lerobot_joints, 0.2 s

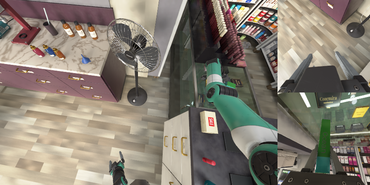R joints 60 45 37 132 90 -79, 63 -676 893, -69 -29 -66, 38 -93 0, 33. L joints 0 -18 77 0 -30 0, 238 199 644, 48 0 -88, 0 -100 0, 80. Torso joints 311. Base. Camera 243 -39 1523, 29 -26 -92, -67 -74 0
{"right_j1.pos": 60.3, "right_j2.pos": 45.4, "right_j3.pos": 36.9, "right_j4.pos": 131.8, "right_j5.pos": 90.4, "right_j6.pos": -79.3, "right_grip.pos": 41, "left_j1.pos": 0.0, "left_j2.pos": -18.1, "left_j3.pos": 76.7, "left_j4.pos": 0.0, "left_j5.pos": -30.0, "left_j6.pos": 0.0, "left_grip.pos": 100, "t1.pos": 311.0, "forward.pos": 0.0, "left.pos": 0.0, "turn_left.pos": 0.0}

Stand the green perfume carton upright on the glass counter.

{"right_j1.pos": 60.3, "right_j2.pos": 46.2, "right_j3.pos": 35.2, "right_j4.pos": 131.7, "right_j5.pos": 90.1, "right_j6.pos": -78.8, "right_grip.pos": 62, "left_j1.pos": 0.0, "left_j2.pos": -18.1, "left_j3.pos": 76.7, "left_j4.pos": 0.0, "left_j5.pos": -30.0, "left_j6.pos": 0.0, "left_grip.pos": 100, "t1.pos": 311.0, "forward.pos": 0.0, "left.pos": -0.1, "turn_left.pos": 0.0}
